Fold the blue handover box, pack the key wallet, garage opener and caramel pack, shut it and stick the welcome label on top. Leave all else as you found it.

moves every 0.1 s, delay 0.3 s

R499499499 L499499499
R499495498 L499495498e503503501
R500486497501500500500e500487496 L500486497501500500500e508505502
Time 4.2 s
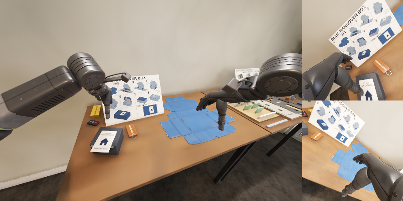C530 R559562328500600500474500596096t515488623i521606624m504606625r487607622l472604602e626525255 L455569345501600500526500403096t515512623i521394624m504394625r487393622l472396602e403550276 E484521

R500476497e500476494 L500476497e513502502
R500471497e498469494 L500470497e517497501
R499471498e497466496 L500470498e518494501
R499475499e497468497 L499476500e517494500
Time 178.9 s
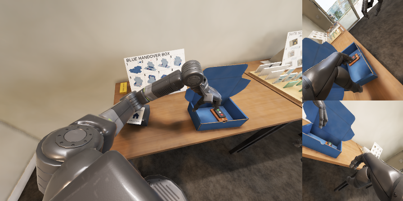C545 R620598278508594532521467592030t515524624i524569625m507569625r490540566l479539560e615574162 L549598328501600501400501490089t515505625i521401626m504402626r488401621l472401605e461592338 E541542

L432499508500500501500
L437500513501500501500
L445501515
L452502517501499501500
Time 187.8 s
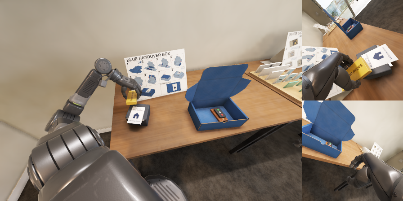C546 R621598278508594532521467592030t515524624i524569625m507569625r490540566l479539560e616574162 L473602354498600501400499496050t516489624i521424625m504424625r488424622l473429609e400590312 E541542

L558500468501499498500e528495530
L555499471501499498500e544515528
L559497474502499498500e563528529
L565494476503499499500e578529528
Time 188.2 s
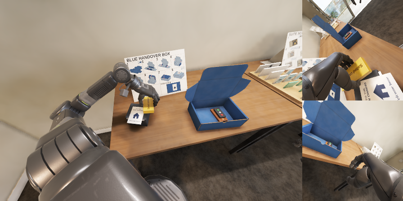C545 R621598278508594532521467592030t515524624i524569625m507569625r490540566l479539560e615574162 L499604339498600502400498496050t515489624i521424626m504424625r488424622l473429609e407585323 E541542

L568492478504499499500
L569490481505499499500
L568492487505498500500
L568494493505498500500
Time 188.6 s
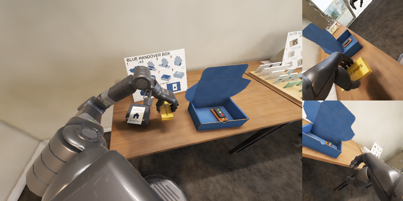C546 R621598278508594532521467592030t515524624i524569625m507569625r490540566l479539560e615573162 L520603330499600505400499495050t515489624i521425626m504424625r488424622l473429609e436595333 E541542

L566498501505498499500
L564500507505499499500
L564501510505499499500
L561501510505499499500
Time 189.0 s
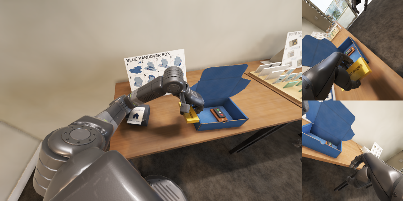C545 R621598278508594532521467592030t515524624i524569625m507569625r490540566l479539560e615574162 L547601326498599511400498492050t515489624i521425626m504424625r488424622l473429609e465596336 E541542

L541501507
L516500504
hold
hold
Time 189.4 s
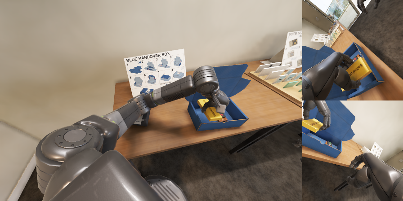C545 R620599278508594532521467592030t515524624i524569625m507569625r490540566l479539560e615574162 L572601329497599517400499491050t515489624i521424626m504424625r488424622l473429609e485592333 E541542

hold
hold
hold
L498500500
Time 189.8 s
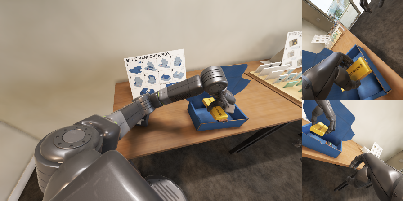C545 R620598278508594532521467592030t515524624i524569625m507569625r490540566l479539560e615574162 L574601330498598517400500491050t515489624i521425626m504424625r488424622l473429609e485592333 E541542

hold
hold
hold
L497513512
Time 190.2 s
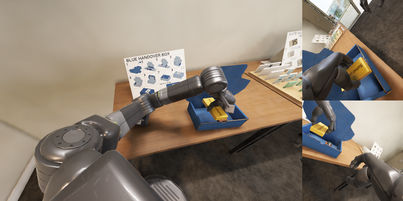C545 R620598278508594532521467592030t515524624i524569625m507569625r490540566l479539560e615574162 L574602330498598517400500491050t515489624i521425626m504424625r488424622l473429609e484592333 E541542

L497527521
L496539519
L498541508
L498541502t500477497m499507499r500503499
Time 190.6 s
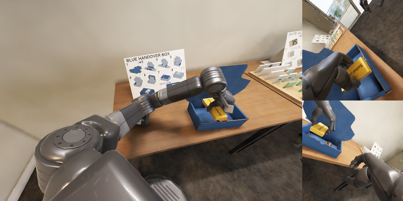C545 R620598278508594532521467592030t515524624i524569625m507569625r490540566l479539560e615574163 L574605333498598518400500491050t515489624i521425626m504424625r488424622l473429609e481595333 E541542

L499535500
L499499499
hold
hold
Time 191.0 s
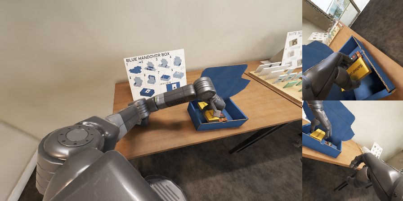C545 R620599278508594532521467592030t515524624i524569625m507569625r490540566l479539560e615574162 L573616336498598518400500491050t515489624i521425626m503425625r487425622l473429609e478598332 E541542

hold
R498498500
L499498500e500497502
Le498494505
L498497501e497491506
Le498492505
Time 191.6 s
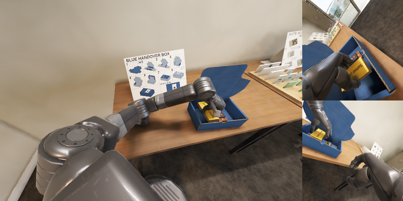C545 R620599278508594532521467592030t515524624i524569625m507569625r490540566l479539560e615574162 L573616337498598518400500491050t515489624i521425626m503425625r487425621l473429609e478598332 E541542

hold
hold
Lt499477497m501507498r501502500
hold
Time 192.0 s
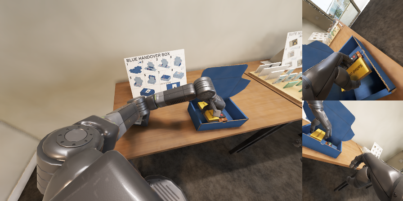C545 R620598278508594532521467592030t515524624i524569625m507569625r490540566l479539560e615574162 L574616337498598518400500491050t515489624i521425626m503425625r487425621l473429609e478595334 E541542

Le499495503
Le496486509
Le494477514
Le493473516
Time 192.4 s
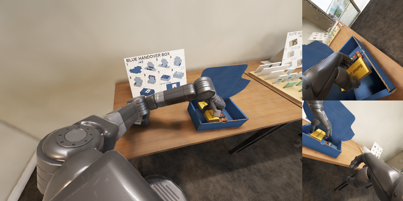C545 R620598278508594532521467592030t515524624i524569625m507569625r490540566l479539560e615574162 L574616337498598517400500491050t515489624i521425626m504425625r488424622l473429609e477595334 E541542

Le494471515
L498499500e495471513
Le496477509
hold
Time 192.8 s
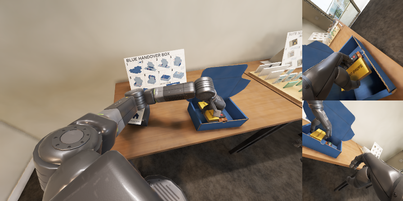C546 R620598278508594532521467592030t515524624i524569625m507569625r490540566l479539560e615574162 L574616336498598518400500491050t514489624i521425626m504425625r488424622l473429609e475585340 E541542

hold
hold
L498510499
L497520498t501477497i500512498m500508498r499502500
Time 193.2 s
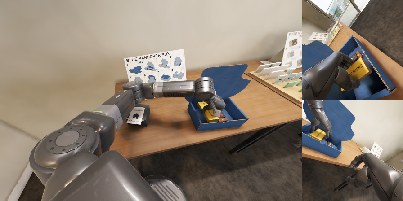C545 R620598278508594532521467592030t515524624i524569625m507569625r490540566l479539560e615574162 L574616337498598518400500491050t514489624i521425626m504425625r488424622l473429609e474579342 E541542

L496524498
L497520499
L498516499
L499514499
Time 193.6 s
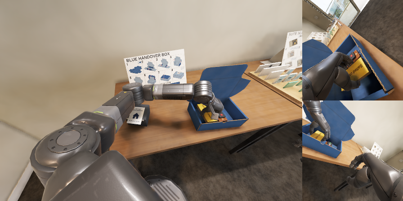C545 R620598278508594532521467592030t515524624i524569625m507569625r490540566l479539560e615574162 L573622336498598517400500491050t515489624i522425626m504425625r487424622l473429609e473582341 E541542

L499508500
L499503500
hold
hold
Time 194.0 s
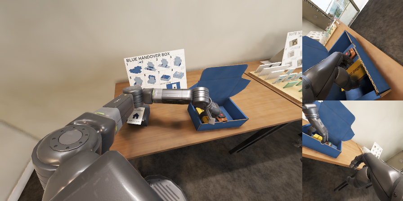C545 R620598278508594532521467592030t515524624i524569625m507569625r490540566l479539560e615574162 L573628336498598518400500491050t515489624i522425626m504425625r487424622l473429609e472585340 E541542

Lt501488499i500506499m500504499r500501500
L499498500t501500500i500501500m500501500r500501500
Lt500501500i500499500m500499500r500499500l500499500
L499495500t500501500i500498500m500498500r500498500l500498500
L498481500t499501500i500497500m500497500r500497500l500497500
L498464500t500502500i500497500m500497500r500496500l500496500e502481507
L499454499t500506500i500490500m500490500r500489500l500487500
L499452496t500503500l500485500
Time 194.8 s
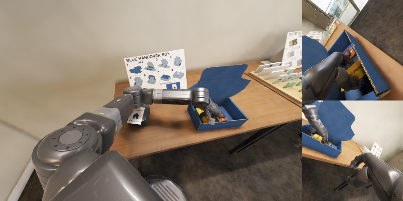C545 R620598278508594532521467592030t515524624i524569625m507569625r490540566l479539560e615574162 L573627336498598518400500491054t515492624i522423626m503423625r487423622l473427609e473584341 E541542

L500454487t500501500
L501458480t500498500i499498500
L500473484l500499500
hold
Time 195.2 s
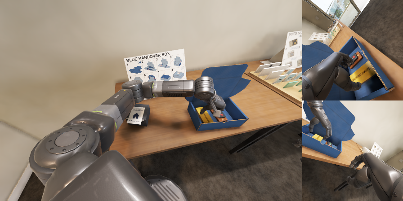C545 R620598278508594532521467592030t515524624i524569625m507569625r490540566l479539560e615574162 L573608334499598518400500491068t515496624i522413626m503413625r487412622l472411609e475576343 E541542

hold
hold
hold
Rt500499500i500502501
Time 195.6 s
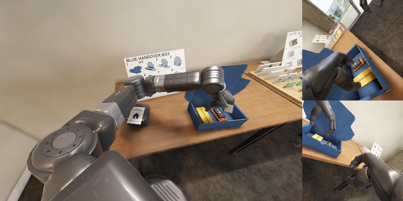C545 R620598278508594532521467592030t515524624i524569625m507569625r490540566l479539560e615574163 L573601330498598518400500491067t515494624i521412626m503413625r487412622l472411609e477573343 E541542

Rt499492501i500511502m500506501r500499505l501500501
Rt499479502i499522502m499518502r499501525l501497513
Rt500471500i498531499m498529501r497527550l499509537
Rt500472497i497523497m498525500r497560549l493541546
Ri498515497m498520498r499559529l491563530
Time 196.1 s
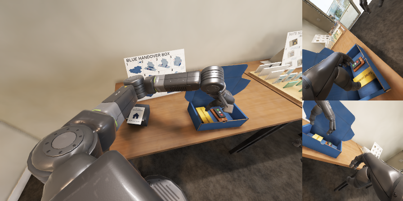C545 R620598278508594532521467592039t515520625i524576627m507572626r490539569l479539561e615574162 L573601330498598518400500491067t515494624i521412626m503413625r487412622l472411609e477573343 E541542

Rt500491498r500542505l494552508
Rl498527495
Rr500508499l501511495
hold
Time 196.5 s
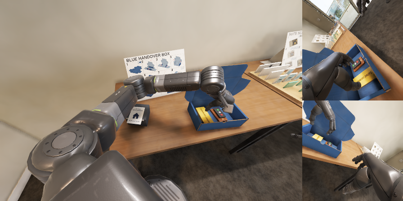C545 R620598278508594532521467592096t515490623i521603625m504603626r487595623l472586609e615574162 L573601330498598517400500491067t515494624i521412626m503413625r487412622l472411609e477573343 E541542

R509499499501496500500t500505502i500490502m500495500r500494500l501494503 L494498495498505498500i500498500r500502500l500501500
R528498497502489500500t500511502i500484502m500489500r500488500l500490505 L484498486495513496500t500493500i500502500m501502500
R545496496503484500500t500515501i500485501m500489500r500489500 L475498479493520493500t500498500i500501500
R552495496505482500500i500490500m500489500r500489500l500493503 L472498476492522492500i500503500
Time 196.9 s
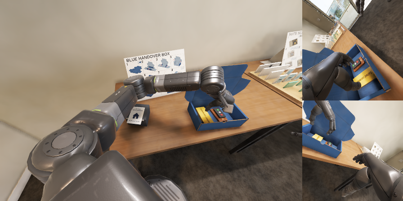C545 R620598278508594533520467592096t515488623i521606624m504606626r488607622l472603603e615573162 L573601330499598517400500491067t515494624i521412626m503413625r487412622l472411609e476573343 E541542

R555495496506481501500i500497500m500489500r500490500 L471498475491523492500e462508502
R553495496506480501500i500497500m500495500r500496500l501496501 L472498475491523492500
R548495496505481500500t500501498m500495500r500496500 L474498477491522493500
R542496497504484499500t500500499l500499500 L477498480492519494500
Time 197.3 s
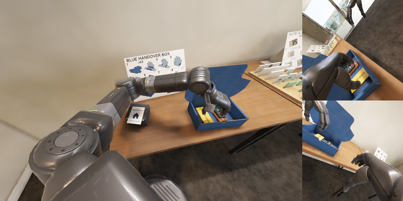C545 R638598276500593538501462593072t515503627i521588626m504592626r488592622l472591609e616574165 L565601321511599507402510517062t515491624i521414626m504414625r487413622l473415610e463577345 E541542

R540497497503485499500t501515500i500491499m500493499 L478498481493518494500
R530497497503488500500t500501500i500501500m500499500 L482498485495514495500
R514497499t500513500i500494500m500497500 L490499492497508498500
R504499499t499496500i500504500m500503500
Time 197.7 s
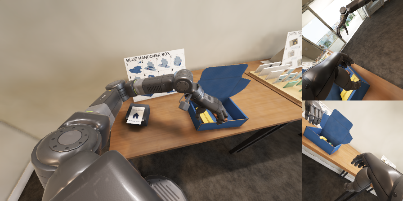C546 R659596275488590543477456587062t515507624i521584626m504585625r488586622l473588609e619578183 L555600311521597491413523544062t515492624i521414626m504414625r487413622l473415610e452580344 E541542

Rt500497500m500502500 L499499499499500500500
R499499499 L499499500
hold
hold
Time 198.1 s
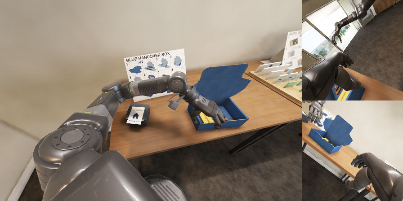C546 R663596275485589543472454584055t515513625i521583626m504584625r488586622l472588609e620577189 L552600309522597487417526550062t515492624i521414626m504414625r487413622l473415610e450581343 E541542

hold
R498498500
hold
R498498500
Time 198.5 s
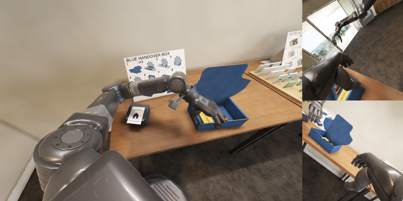C546 R663596275485589543472454585062t515509625i521585625m504585625r488586622l472588609e620577189 L552600309522596486417526549062t515492624i521414626m504414625r487413622l473415610e450581343 E541542

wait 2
B500498503
B500493510
B500487520
B501479530
B502472541
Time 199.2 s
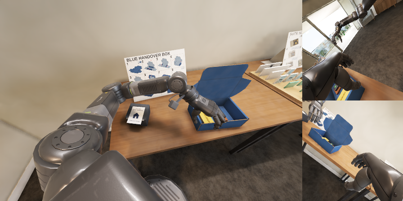C546 R663595275486589543472455585062t515509625i521585625m504585625r488586622l472588609e620577187 L553600309523596486417526549062t515492624i521414626m504414625r487413622l473415610e451581343 E541542

B503466550
B503461558
B503456565
B504452570
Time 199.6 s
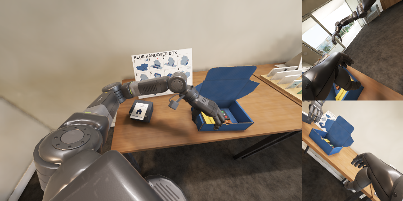C546 R663595275486589543472455585062t515509625i521585625m504585625r488586622l472588609e621577188 L553600309523596486417526549062t515492624i521414626m504414625r487413622l473415610e450581343 E541542

B505450574
B505447578
L500499500 B505446580
B505447579
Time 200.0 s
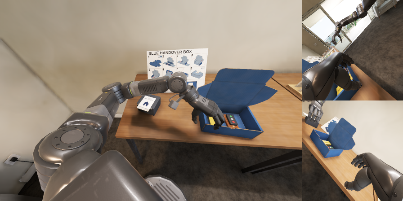C545 R663595275486589543472454585062t515509625i521585625m504585625r488586622l472588609e621577189 L553600309523596486417526549062t515492624i521414626m504414625r487413622l473415610e450581343 E541542

B506447578
B505449575
B504453569
B504456565
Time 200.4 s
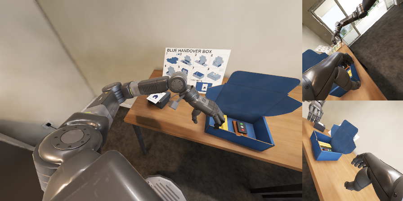C545 R663595275485589543472454585062t515509625i521585625m504585625r488586622l472588609e621577189 L553600309522596486417526549062t515492624i521414626m504414625r487413622l473415610e450581343 E541542

B503461558
B502468549
B502473540
B502480530
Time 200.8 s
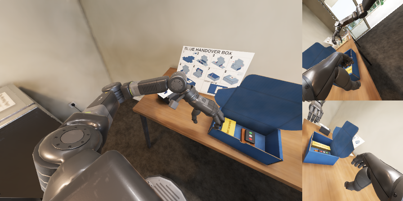C545 R663596275485589543472454585062t515509625i521585625m504585625r488586622l472588609e620577189 L552600309522597486417526549062t515492624i521414626m504414625r487413622l473415610e449581344 E541542

B501487520
B500494509
hold
hold
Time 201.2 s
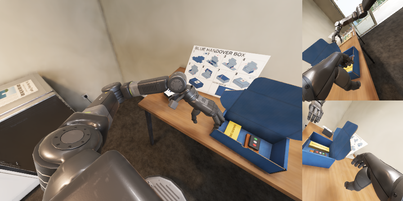C545 R662596275485589543472455585062t515509625i521585625m504585625r488586622l472588609e619577189 L552600309522597486417526549062t515492624i521414626m504414625r487413622l473415610e449581344 E541542

hold
hold
hold
hold
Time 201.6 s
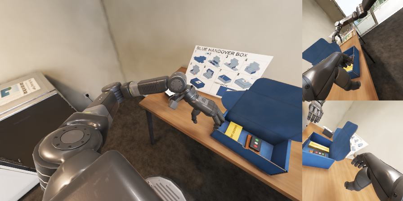C546 R663595275486589543472455585062t515509625i521585625m504585625r488586622l472588609e621577188 L553600309522596486417526549062t515492624i521414626m504414625r487413622l473415610e450581343 E541542

hold
hold
E488499
E462497
E428496
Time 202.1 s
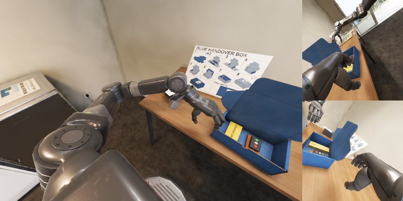C546 R663595275485589543472454585062t515509625i521585625m504585625r488586622l472588609e620577189 L552600309522596486417526549062t515492624i521414626m504414625r487413622l473415610e450581343 E541542

E397494
E374493
E365493
E370493
